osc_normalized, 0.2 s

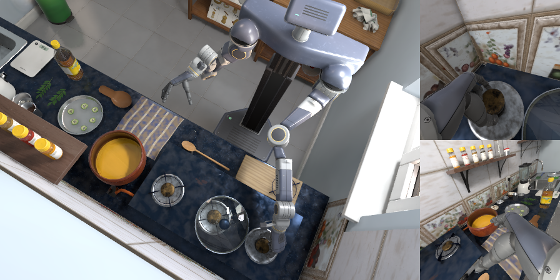R 427 -338 334, 70 31 -64, 45 -89 6, 96, tips 15 -12 123, 21 106 124, 4 106 125, -13 107 122, -28 104 102. L 761 306 133, 29 -23 -93, -64 -77 -1, 41, tips 7 -7 123, 17 -81 125, 6 -45 62, -11 -43 56, -22 -42 51. Base. Camera 895 3 1386, -34 -11 -93, -48 87 7

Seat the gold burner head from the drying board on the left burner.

[0.000, 0.000, 0.000, 0.000, 0.000, 0.000, -1.00, 0.000, 0.000, 0.000, 0.000, 0.000, 0.000, 0.000, 0.000, 0.000, 0.000, 0.000, 0.000, 0.000, 0.000, 0.000, -0.001, 0.000, -0.056, 0.000, 0.000, 0.000, 0.45, 0.000, 0.000, 0.000, 0.000, 0.000, 0.000, 0.000, 0.000, 0.000, 0.000, 0.000, 0.000, 0.000, 0.000, 0.000, 0.000, 0.000, 0.000]
